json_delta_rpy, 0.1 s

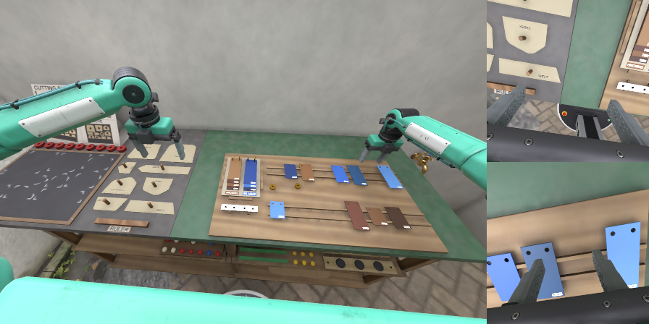R 715 -517 899, 0 0 -100, 0 -100 0, 64. L 509 285 1073, 0 0 -100, 0 -100 0, 110. Base. Camera 136 6 1449, 69 5 -72, 7 -100 0

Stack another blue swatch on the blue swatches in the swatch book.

{"right": {"position": {"x": 0.3, "y": -22.3, "z": -2.8}, "rotation": {"roll": 0.3, "pitch": 0.1, "yaw": 0.0}}, "left": {"position": {"x": -0.1, "y": -0.5, "z": 0.2}}}
